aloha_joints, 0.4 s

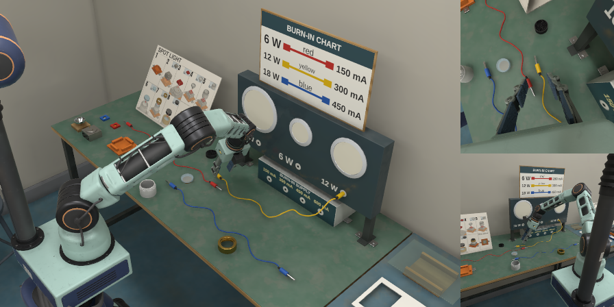R joints 32 56 46 88 -13 43 -72, 616 99 73, 10 45 -89, 98 -22 -1, 50. Torso joints 338. Base. Camera -380 -1050 1229, 54 61 -58, 74 -67 -1
[0.558, 0.973, 0.796, 1.528, -0.232, 0.748, -1.249, 0.36, 0.338, 0.000, 0.000, 0.000]

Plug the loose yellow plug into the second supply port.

[0.530, 1.013, 0.799, 1.484, -0.245, 0.765, -1.278, 0.36, 0.338, 0.000, 0.000, 0.000]
